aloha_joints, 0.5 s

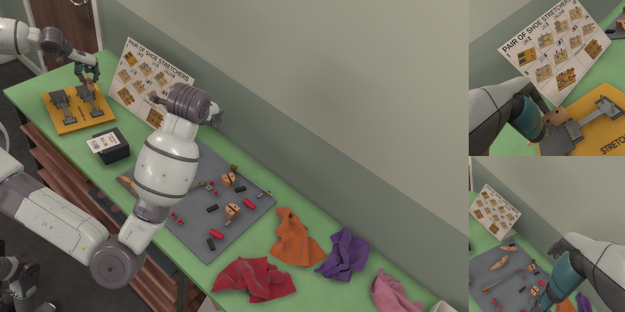R joints 19 71 54 108 79 -105 2, 465 -672 459, 0 0 -100, 100 0 0, 119, tips 21 -14 152, 30 130 154, 6 130 155. L joints 96 42 -85 95 -117 50 -155, 805 98 99, 1 -1 -100, -83 55 -1, 10, tips 22 -36 153, 24 -76 155, 9 -56 78. Torso joints 483. Base. Camera -275 -1051 1303, 64 22 -74, 46 -88 13
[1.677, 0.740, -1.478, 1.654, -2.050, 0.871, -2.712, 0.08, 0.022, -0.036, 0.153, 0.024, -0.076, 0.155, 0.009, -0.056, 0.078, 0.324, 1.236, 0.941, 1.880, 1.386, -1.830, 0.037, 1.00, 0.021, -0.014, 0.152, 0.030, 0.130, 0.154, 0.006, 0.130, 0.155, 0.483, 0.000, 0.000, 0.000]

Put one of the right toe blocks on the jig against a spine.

[1.664, 0.736, -1.483, 1.640, -2.045, 0.851, -2.741, 0.00, 0.026, -0.056, 0.147, 0.027, -0.058, 0.148, 0.009, -0.056, 0.078, 0.324, 1.236, 0.941, 1.880, 1.386, -1.829, 0.037, 1.00, 0.021, -0.014, 0.152, 0.030, 0.130, 0.154, 0.006, 0.130, 0.155, 0.483, 0.000, 0.000, 0.000]
